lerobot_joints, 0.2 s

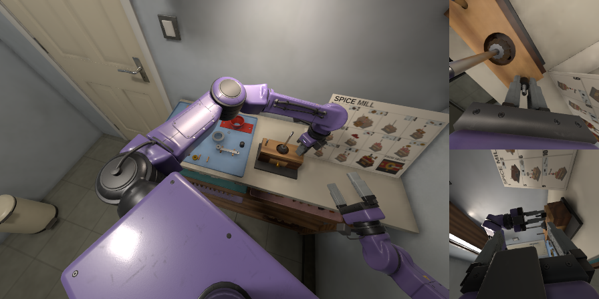R joints 102 71 39 124 96 -41 -93, 490 -147 179, 67 74 0, 0 0 -100, 94. L joints 94 7 72 63 -52 -91 -30, 577 5 111, 1 0 -100, 93 -37 1, 19. Torso joints 812. Base. Head 40 58. Camera 103 44 664, 41 34 -85, 64 -77 0
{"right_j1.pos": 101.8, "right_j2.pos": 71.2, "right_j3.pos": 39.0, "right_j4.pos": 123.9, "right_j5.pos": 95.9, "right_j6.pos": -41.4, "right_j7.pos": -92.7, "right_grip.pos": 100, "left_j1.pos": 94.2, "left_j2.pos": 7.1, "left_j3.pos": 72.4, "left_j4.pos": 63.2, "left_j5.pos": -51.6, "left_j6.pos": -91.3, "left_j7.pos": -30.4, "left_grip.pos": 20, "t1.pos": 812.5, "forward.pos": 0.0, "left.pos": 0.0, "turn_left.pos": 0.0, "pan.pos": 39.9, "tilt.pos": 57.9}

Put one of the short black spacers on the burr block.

{"right_j1.pos": 101.7, "right_j2.pos": 71.2, "right_j3.pos": 39.0, "right_j4.pos": 123.8, "right_j5.pos": 95.9, "right_j6.pos": -41.5, "right_j7.pos": -92.7, "right_grip.pos": 100, "left_j1.pos": 93.9, "left_j2.pos": 6.9, "left_j3.pos": 72.5, "left_j4.pos": 62.9, "left_j5.pos": -51.5, "left_j6.pos": -91.6, "left_j7.pos": -30.6, "left_grip.pos": 0, "t1.pos": 812.7, "forward.pos": 0.0, "left.pos": 0.0, "turn_left.pos": 0.0, "pan.pos": 39.9, "tilt.pos": 57.9}
